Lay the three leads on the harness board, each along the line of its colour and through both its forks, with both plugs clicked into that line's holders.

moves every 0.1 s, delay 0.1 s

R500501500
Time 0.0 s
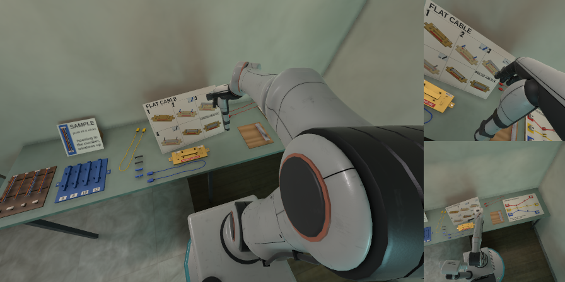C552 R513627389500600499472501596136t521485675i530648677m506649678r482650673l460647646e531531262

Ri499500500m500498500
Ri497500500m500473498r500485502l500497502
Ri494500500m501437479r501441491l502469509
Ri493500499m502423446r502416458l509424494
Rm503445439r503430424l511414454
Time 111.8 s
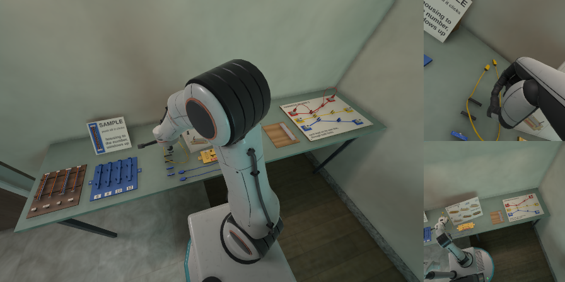C552 R443675377500600500472500596000t524557653i528573655m509562595r486559584l469557577e507535296

Rt500499500i499500500
Rt500497501i499502501m500501497r499501497l500501497
Rm500501501r499500501l501500501
Rt500499500m500500503r500499503l501499503
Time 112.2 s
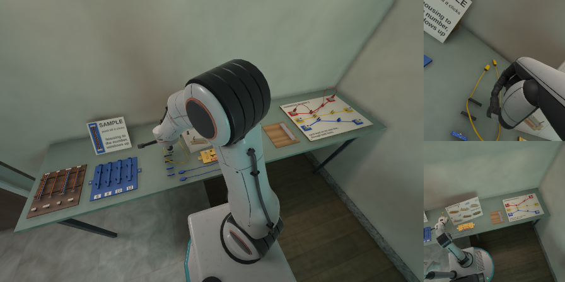C552 R443675377500600500472500596000t524554653i528575656m509563591r486560580l469559573e507535296

R501501501t500505498i500495498m500499504r500499504
Rt501510496i501491495m500500501r500500501l501500501
Rt501510496i501491495m500501498r500501498l500501498
Rt501505498i501495497m500500496r500501496l500501497
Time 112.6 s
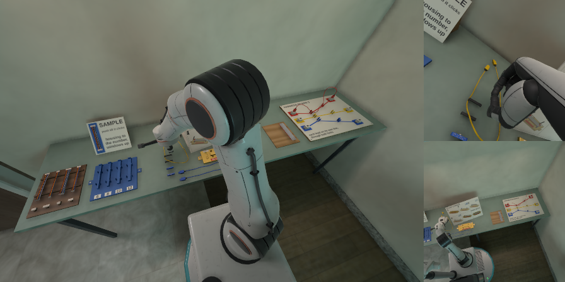C552 R443676377500600500472500596000t524557653i528573655m509563594r486560584l469558576e507535296

Rt500501500i500499500m500500496r500501497
R499500502500504500500t500498500i500503500m500499500r500499500l501500500
R496500506501511501500t500491501i499511501m500499507r500499502l500499502
R491501510502521501500t500486502i498517501m499499513r500499507l501497508
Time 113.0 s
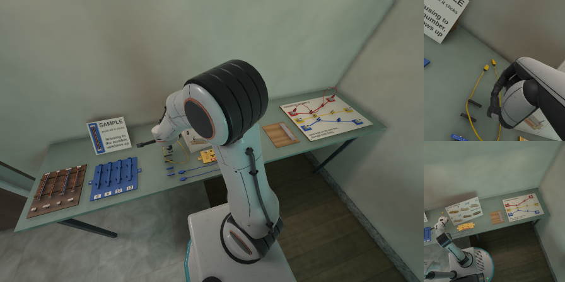C552 R442675378499600501479499598000t524554653i527577655m509562592r486559582l469558574e505536297

R488501514503529502500t500487501i498515501m499500513r500498506l501498506
R487500514504531502500t500493501r500499504
R487500515504532503500i499502500r500497505l501500502
R487500514504533504500l500500502
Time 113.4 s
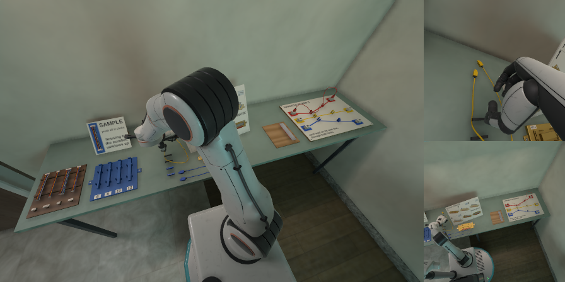C552 R437675384498600506519495598013t524542654i525592657m508562605r486558588l469556580e497540300

R488501513504532504500t500501500r500499504l500500502
R488501513504532504500r500501502l500500503
R488501513504532505500r500501502
R489501513504532506500l501500502
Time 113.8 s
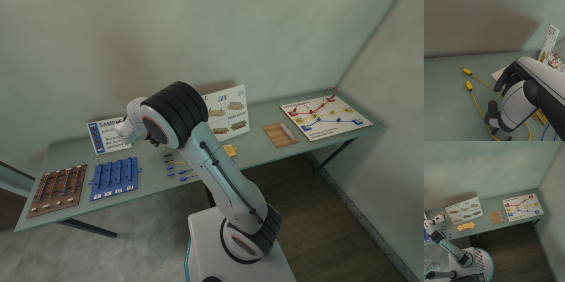C552 R431675391495599514565493576013t524543655i525592657m508562605r486557592l469556583e485549305

R490502512504531506500
R491504511503529506500
R492506510502526506500
R495511507502519505500
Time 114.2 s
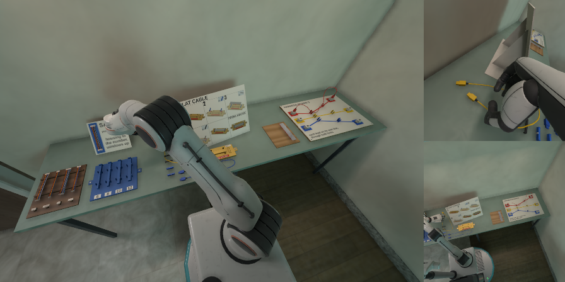C552 R426676397495598521592497538013t524543655i525592657m508562605r486557593l470556584e475561312

R498516504501511503500t500501500
R500513502501504502500
R501506501
hold
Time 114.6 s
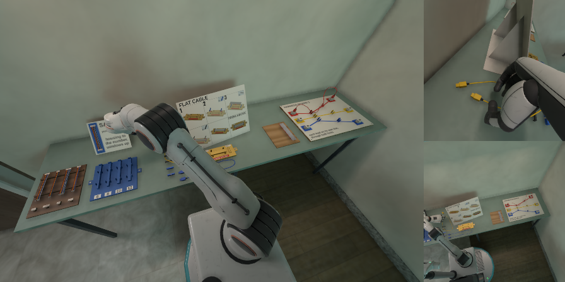C552 R425682398494597524597500523012t524543655i525592657m508562605r486557594l470556584e471570316

hold
hold
hold
R500510505
R500519510500501500500
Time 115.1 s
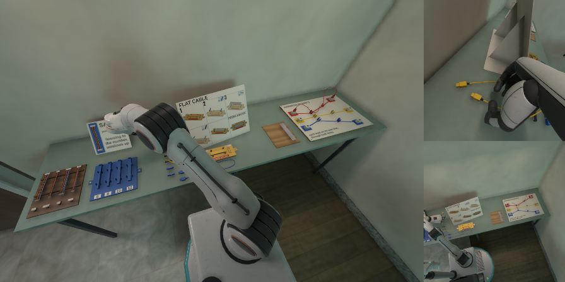C552 R425682399494597524597500524012t524543655i525592657m508562605r486557594l470556584e471569316

R500522512
R499519511500500501500
R500515506
R502510502
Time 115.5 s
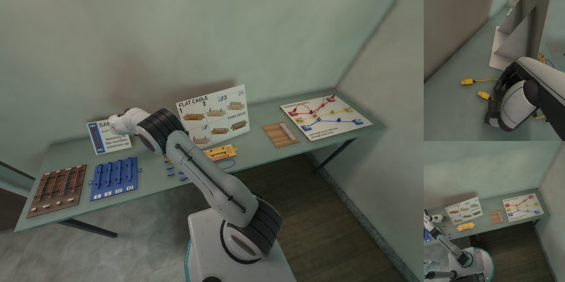C552 R424690403495597524597500523012t524543655i525592657m508562605r486557594l470556584e468578320

R502505499
hold
hold
hold
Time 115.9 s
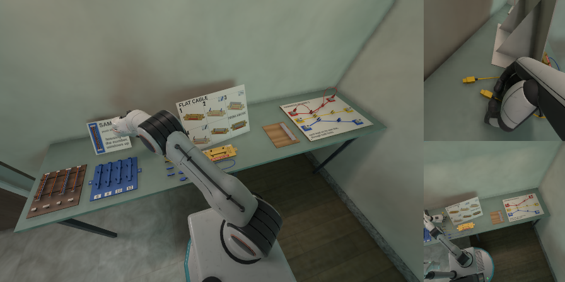C552 R424693404494597524597500523012t524543655i525592657m508562605r486557594l470556584e468579321

hold
hold
R502499499
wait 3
R501501499
R501503499
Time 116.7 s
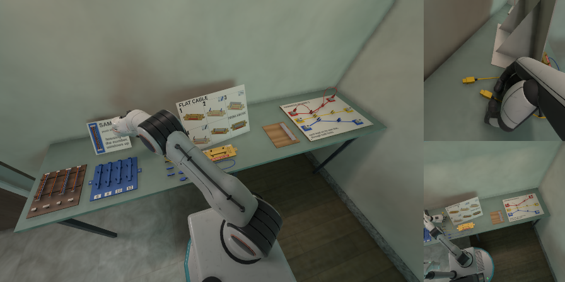C552 R424693404494597524597500523012t524543655i525592657m508562605r486557594l470556584e468579321

R501504499
R501504500
R501500499
Rt501503499i500498499m500500499r500500499l500500499
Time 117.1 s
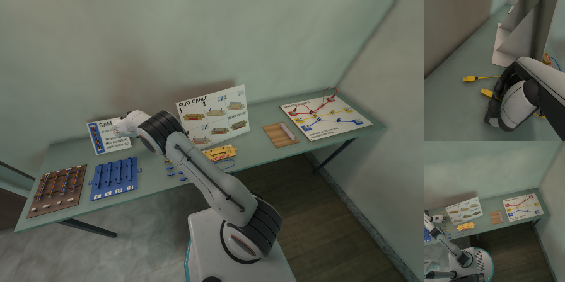C552 R424694404494597524597500523012t524544654i525591656m508562605r486557593l470556584e468580321

R502500499t501507497i501493497m501500496r500500496l500500496
Rt501510496i501490496m501500495l501500496
Rt501508497i501491497m500500495r500500496l501501496
Rm500500495r500500496l501501496
Rm500500496r500500496
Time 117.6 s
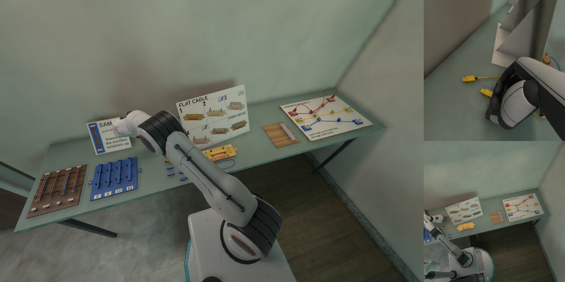C552 R424694404494597524597500523000t525553651i526582653m509562600r486557589l470556580e468579321

Rt499496502i499503502m500500496r500501496l500501497
R501500500t499496503i499503503m500500496r500501496l500501497
R501502500t499493504i499506504m500500508r499500506l500499506
R502504499t500492502i499507502l500499505
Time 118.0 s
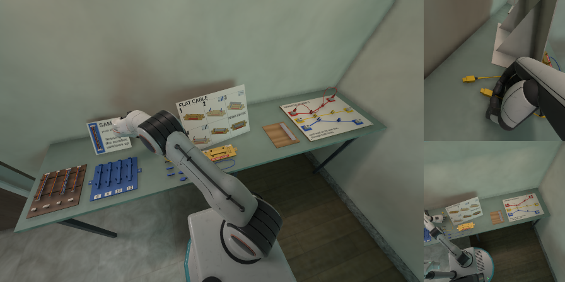C552 R424694404494597524597500523000t525551652i526583654m509562594r487557584l470558576e468579321

R502504499t500493502l500499505
Rt500493502i499505501m499500503r500500503l500500502
R501500499i499504502m499500502r500500503l500500502
Rt499494502i499504502l501500502
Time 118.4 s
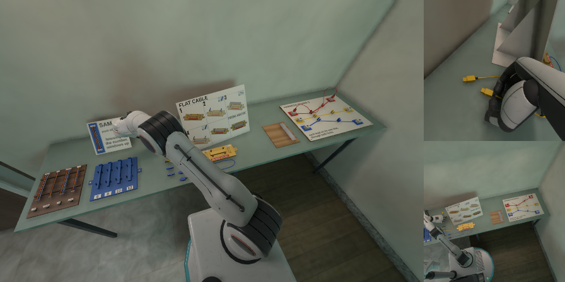C552 R424694404494597524597500523007t525546653i525588655m509562604r486557592l469556582e467580321

Rt499496502i499503502
Rl501499501
hold
Rt499499501
Rt500505500i501495500
hold
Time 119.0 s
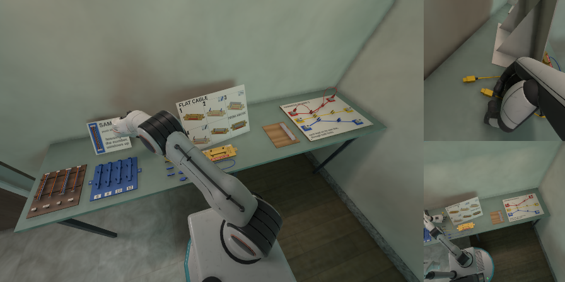C552 R424694404494597524597500523012t525542655i525590657m509562605r486557594l470556584e468580321

Ri501495500
Rt500503500i500495500
Ri500495500
Rt500502500i500495500
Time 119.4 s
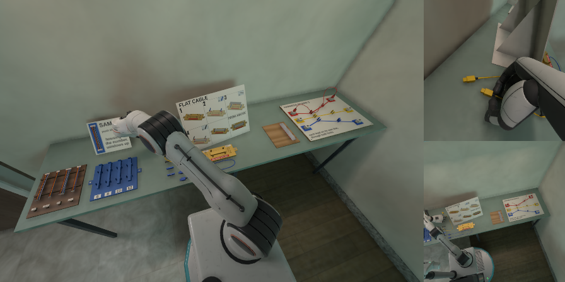C552 R424694404494597524597500523004t525548655i526584657m508561605r486557594l470555584e468580321

Rt499503500i500495500
Rt499503500i500495500
Rt500504500i501495500
Rt500504500i500499500
